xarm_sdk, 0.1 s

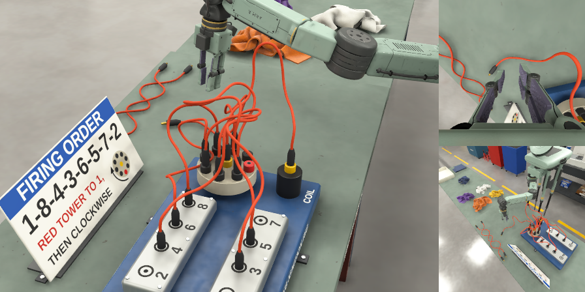R 847 230 145, 7 10 -99, -96 28 -4, 28. Base. Camera 217 1503 911, 35 -75 -57, -91 -42 0
arm.set_servo_cartesian([847.0, 229.6, 144.7, -177.4, 6.6, -106.0])
arm.set_gripper_position(200)
base.move(0.0, 0.0, 0.0)

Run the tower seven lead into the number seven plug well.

arm.set_servo_cartesian([880.7, 241.9, 126.1, -178.2, 13.7, -122.8])
base.move(0.2, 0.0, 0.0)
